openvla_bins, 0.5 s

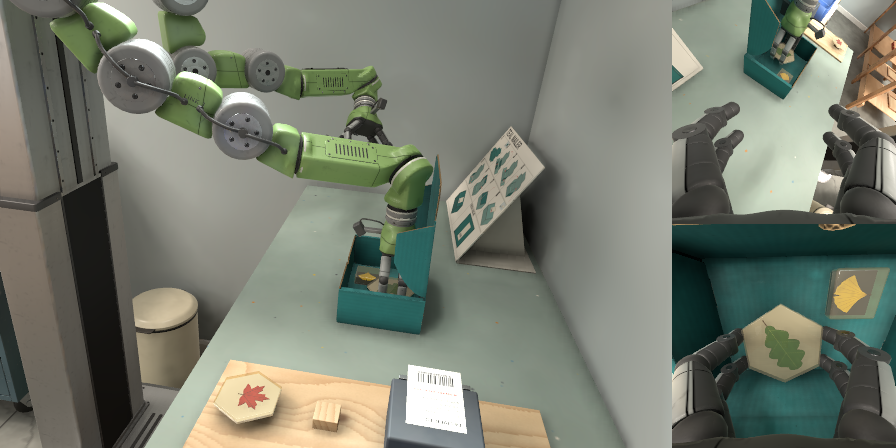R 115 130 1007, -6 91 40, 15 -39 91, 81, tips 18 -50 147, 18 47 146, -18 48 146, -18 -49 146. L 73 -165 1244, -3 90 -44, -87 -23 -43, 99, tips 19 58 147, 18 -58 147, -18 -58 147, -18 57 147. Base. Camera 1381, 7 -91 -41

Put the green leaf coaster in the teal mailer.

128 141 134 128 128 128 133 128 128 128 128 128 128 128 128 128 128 128 128 127 128 128 128 128 128 202 128 128 128 128 128 128 128 128 128 128 128 128 128 128 128
